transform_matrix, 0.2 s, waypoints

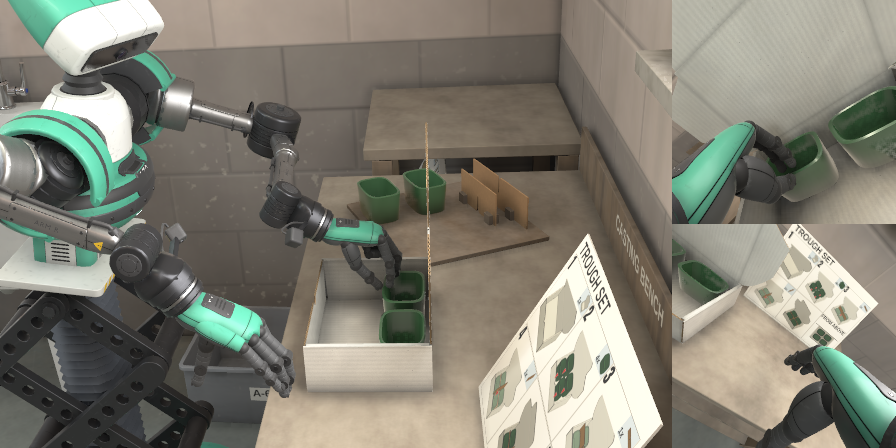R 385 -474 163, 0 0 -100, 100 0 0, 96, tips 15 -12 123, 21 106 124, 4 106 125, -13 107 122, -28 104 102. L 550 -71 81, 36 -1 -93, -93 -9 -35, 6, tips 14 -36 125, 24 -56 126, 7 -58 125, -10 -43 56, -22 -42 51. Base. Camera 634 -1414 832, -11 90 -43, 99 9 -6
right matrix: -0.001 1.000 -0.001 0.385 1.000 0.001 0.001 -0.474 0.001 -0.001 -1.000 0.163; gripper: 0.096; thumb: 0.015 -0.012 0.123; index: 0.021 0.106 0.124; middle: 0.004 0.106 0.125; ring: -0.013 0.107 0.122; little: -0.028 0.104 0.102
left matrix: 0.079 -0.931 0.356 0.550 -0.996 -0.088 -0.009 -0.071 0.040 -0.354 -0.934 0.081; gripper: 0.006; thumb: 0.014 -0.036 0.125; index: 0.024 -0.056 0.126; middle: 0.007 -0.058 0.125; ring: -0.010 -0.043 0.056; little: -0.022 -0.042 0.051
base: 0.000 0.000 0.000

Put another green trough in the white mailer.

right matrix: -0.002 1.000 0.000 0.385 1.000 0.002 0.000 -0.475 0.000 0.000 -1.000 0.164
left matrix: 0.080 -0.931 0.356 0.548 -0.996 -0.088 -0.007 -0.066 0.038 -0.354 -0.935 0.122; gripper: 0.023; thumb: 0.015 -0.026 0.124; index: 0.024 -0.066 0.126; middle: 0.007 -0.065 0.125; ring: -0.010 -0.042 0.060; little: -0.021 -0.040 0.056
